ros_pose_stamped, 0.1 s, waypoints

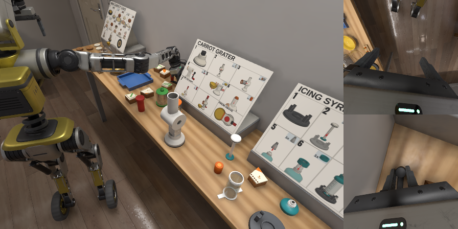R 207 -776 870, -17 -26 -95, -83 56 0, 26. L 342 -2 1195, 0 0 -100, 0 100 0, 110. Base. Camera -823 -462 1558, 72 -18 -67, -24 -97 0
right_pose: {position: {x: 0.2069, y: -0.7758, z: 0.8695}, orientation: {x: 0.461, y: -0.874, z: 0.074, w: 0.138}}
right_gripper: {position: 0.0263}
left_pose: {position: {x: 0.3416, y: -0.0016, z: 1.1951}, orientation: {x: -0.001, y: 1.000, z: -0.001, w: 0.000}}
left_gripper: {position: 0.1100}
base: {forward: 0.0000, left: 0.0000, turn_left: 0.000}

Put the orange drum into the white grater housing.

right_pose: {position: {x: 0.2157, y: -0.7585, z: 0.9544}, orientation: {x: 0.485, y: -0.855, z: 0.127, w: 0.130}}
right_gripper: {position: 0.0000}
left_pose: {position: {x: 0.3415, y: -0.0008, z: 1.1952}, orientation: {x: -0.001, y: 1.000, z: -0.001, w: 0.000}}
base: {forward: -0.0005, left: 0.0000, turn_left: -0.001}
